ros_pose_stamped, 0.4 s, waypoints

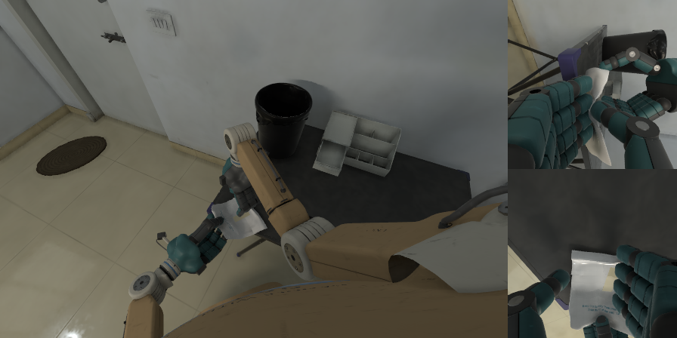R 468 -120 791, -12 7 -99, -94 -34 9, 69, tips 0 -49 181, 43 46 184, 14 46 184, -14 46 184, -43 46 184. L 401 -11 773, 52 -83 -20, 10 -18 98, 0, tips 0 11 180, 43 -10 184, 14 -10 184, -14 -10 184, -43 -10 184. Camera 86 -25 1498, 55 -21 -81, -35 -94 0
right_pose: {position: {x: 0.4676, y: -0.1205, z: 0.7912}, orientation: {x: 0.816, y: -0.574, z: -0.069, w: 0.004}}
right_gripper: {position: 0.0688}
right_thumb: {thumb_x: 0.0000, thumb_y: -0.0490, thumb_z: 0.1807}
right_index: {index_x: 0.0427, index_y: 0.0455, index_z: 0.1838}
right_middle: {middle_x: 0.0142, middle_y: 0.0455, middle_z: 0.1838}
right_ring: {ring_x: -0.0142, ring_y: 0.0455, ring_z: 0.1838}
right_little: {little_x: -0.0427, little_y: 0.0455, little_z: 0.1838}
left_pose: {position: {x: 0.4014, y: -0.0113, z: 0.7728}, orientation: {x: 0.746, y: 0.213, z: 0.177, w: 0.605}}
left_gripper: {position: 0.0000}
left_thumb: {thumb_x: 0.0000, thumb_y: 0.0107, thumb_z: 0.1797}
left_index: {index_x: 0.0427, index_y: -0.0102, index_z: 0.1835}
left_middle: {middle_x: 0.0142, middle_y: -0.0103, middle_z: 0.1836}
left_ring: {ring_x: -0.0142, ring_y: -0.0103, ring_z: 0.1836}
left_little: {little_x: -0.0427, little_y: -0.0102, little_z: 0.1835}

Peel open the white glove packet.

right_pose: {position: {x: 0.4678, y: -0.1201, z: 0.7906}, orientation: {x: 0.816, y: -0.574, z: -0.068, w: 0.005}}
right_gripper: {position: 0.0698}
right_thumb: {thumb_x: 0.0000, thumb_y: -0.0496, thumb_z: 0.1808}
right_index: {index_x: 0.0427, index_y: 0.0460, index_z: 0.1838}
right_middle: {middle_x: 0.0142, middle_y: 0.0460, middle_z: 0.1838}
right_ring: {ring_x: -0.0142, ring_y: 0.0460, ring_z: 0.1838}
right_little: {little_x: -0.0427, little_y: 0.0460, little_z: 0.1838}
left_pose: {position: {x: 0.4020, y: -0.0111, z: 0.7725}, orientation: {x: 0.746, y: 0.215, z: 0.178, w: 0.605}}
left_thumb: {thumb_x: 0.0000, thumb_y: -0.0149, thumb_z: 0.1652}
left_index: {index_x: 0.0427, index_y: 0.0017, index_z: 0.1780}
left_middle: {middle_x: 0.0142, middle_y: 0.0017, middle_z: 0.1781}
left_ring: {ring_x: -0.0142, ring_y: 0.0017, ring_z: 0.1780}
left_little: {little_x: -0.0427, little_y: 0.0018, little_z: 0.1780}
